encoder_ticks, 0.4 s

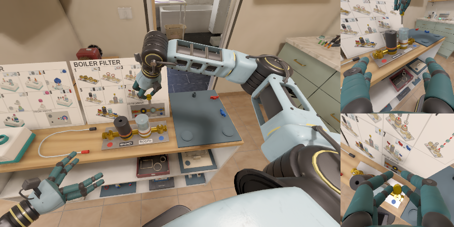R joints 89 45 -78 108 -108 84 -39, 542 -139 199, 43 9 -90, 19 -98 0, 14, tips 18 -15 131, 19 15 131, -19 17 131, -19 -17 131. L joints -28 17 15 135 83 -67 31, 380 146 99, 50 -81 -31, -85 -52 0, 112, tips 19 66 131, 19 -66 131, -19 -66 131, -19 66 131. Torso joints 698. Base. Head -27 49. Camera 122 -36 545, 59 -30 -75, -45 -89 0
3063,2559,1158,3272,824,3007,1606,14,18,-15,131,19,15,131,-19,17,131,-19,-17,131,1730,2239,2220,3585,2989,1288,2396,112,19,66,131,19,-66,131,-19,-66,131,-19,66,131,698,0,0,2048,1742,2603

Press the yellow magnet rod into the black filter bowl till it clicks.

3100,2389,1133,3222,835,2988,1606,15,18,-15,131,19,16,131,-19,7,127,-19,-7,128,1729,2239,2220,3585,2990,1289,2395,112,19,66,131,19,-66,131,-19,-66,131,-19,66,131,698,0,0,2048,1742,2603
